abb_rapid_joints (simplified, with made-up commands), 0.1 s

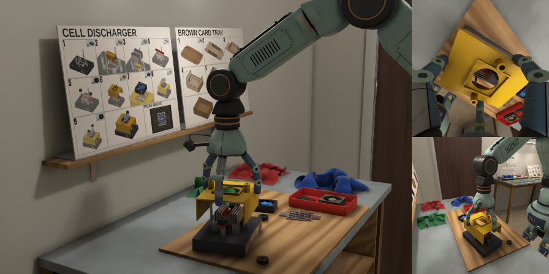R joints -5 30 86 0 56 82, 535 52 138, -1 1 -100, 24 -97 -1, 126, tips 0 -71 148, 62 35 147, -62 35 147. Torso joints 262. Base. Camera -24 1043 495, 52 -83 -20, -85 -53 -1
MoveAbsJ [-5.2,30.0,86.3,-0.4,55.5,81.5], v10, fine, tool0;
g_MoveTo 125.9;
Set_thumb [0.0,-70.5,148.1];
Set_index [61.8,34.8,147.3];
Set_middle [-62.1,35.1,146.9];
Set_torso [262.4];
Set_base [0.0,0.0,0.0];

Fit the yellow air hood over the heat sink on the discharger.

MoveAbsJ [-5.1,30.4,86.5,0.2,55.2,81.1], v30, fine, tool0;
g_MoveTo 111.0;
Set_thumb [0.0,-55.8,150.0];
Set_index [34.9,25.7,149.3];
Set_middle [-34.3,23.7,148.9];
